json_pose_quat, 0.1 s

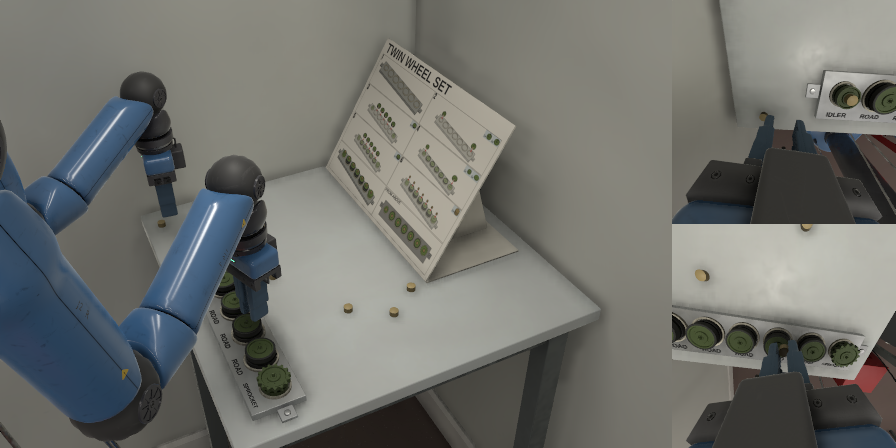R 388 49 870, 0 0 -100, 26 -97 0, 14. L 367 393 868, 0 0 -100, -21 -98 0, 29. Base. Camera 131 -711 1596, 38 71 -59, 87 -49 -4
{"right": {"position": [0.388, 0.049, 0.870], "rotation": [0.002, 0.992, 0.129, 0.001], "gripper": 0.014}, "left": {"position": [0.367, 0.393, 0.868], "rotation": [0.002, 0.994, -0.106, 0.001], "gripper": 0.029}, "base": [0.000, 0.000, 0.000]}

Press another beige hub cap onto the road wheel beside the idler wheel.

{"right": {"position": [0.377, 0.057, 0.864], "rotation": [0.001, 0.992, 0.130, -0.001], "gripper": 0.000}, "left": {"position": [0.359, 0.416, 0.864], "rotation": [0.002, 0.997, -0.076, 0.001]}}
